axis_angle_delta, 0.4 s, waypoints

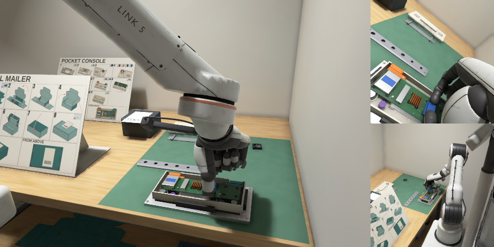R 337 -513 838, 2 0 -100, 100 -7 2, 6, tips 24 46 155, 26 83 157, 9 64 89, -14 60 79, -31 60 72. Base. Camera -175 -573 1199, 91 21 -36, 21 -98 -4

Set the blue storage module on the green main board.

position: 0.1 0.0 0.0; rotation: 0.68 -0.27 -0.69 2.2; gripper: 0.0; thumb: 0.1 0.9 -0.4; index: 0.1 -0.8 -0.4; middle: 0.0 0.0 0.0; ring: 0.0 0.0 0.0; little: 0.1 0.0 0.0
base: 0.0 0.0 0.0
